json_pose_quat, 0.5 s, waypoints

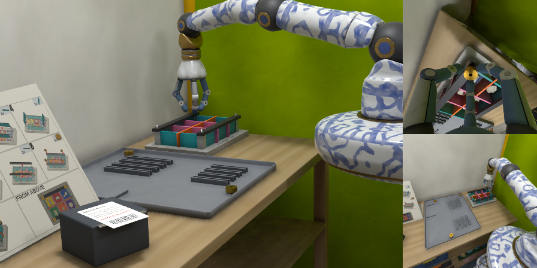R 683 -178 882, -1 2 -100, -100 -8 1, 35, tips 0 -25 146, 22 13 147, -21 14 146. Base. Camera -255 1605 1286, 44 -87 -24, -89 -45 -4
{"arm": {"position": [0.683, -0.178, 0.882], "rotation": [0.003, -0.734, 0.679, 0.008], "gripper": 0.035, "thumb": [0.000, -0.025, 0.146], "index": [0.022, 0.013, 0.147], "middle": [-0.021, 0.014, 0.146]}, "base": [0.000, 0.000, 0.000]}

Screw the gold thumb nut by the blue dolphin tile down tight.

{"arm": {"position": [0.683, -0.179, 0.883], "rotation": [0.006, -0.952, 0.306, 0.005], "thumb": [0.000, -0.026, 0.146], "index": [0.023, 0.013, 0.147], "middle": [-0.022, 0.013, 0.146]}}
